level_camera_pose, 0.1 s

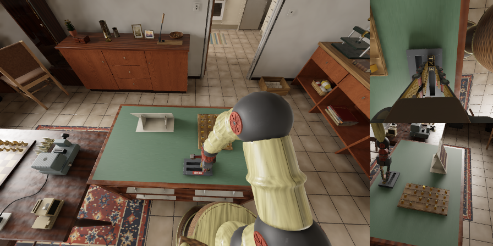R 125 893 300, 0 100 0, -3 0 -100, 19. Base. Camera 941, 0 80 59, 100 0 0
R531723325500600500497500400019 B500500500

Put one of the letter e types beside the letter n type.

R531723325500600499497499400034
